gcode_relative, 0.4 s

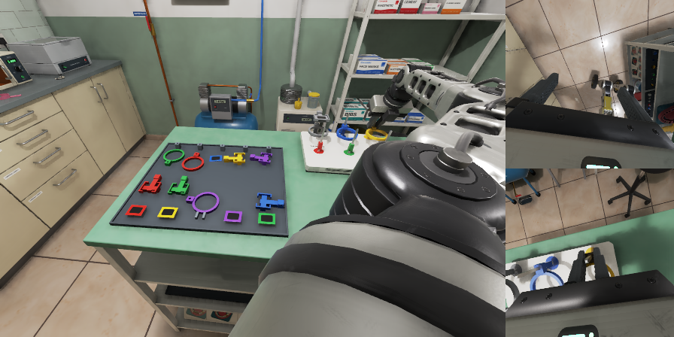R 110 -857 937, 22 -38 -90, -87 -49 0, 15. L 420 358 1068, 0 0 -100, 0 -100 0, 110. Base. Head -55 40. Camera 89 -69 1281, 44 -63 -64, -82 -57 0

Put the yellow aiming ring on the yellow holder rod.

T1 G91 G1 X0.2 Y0.1 Z1.1 A0.0 B0.0 C0.0 S36.0
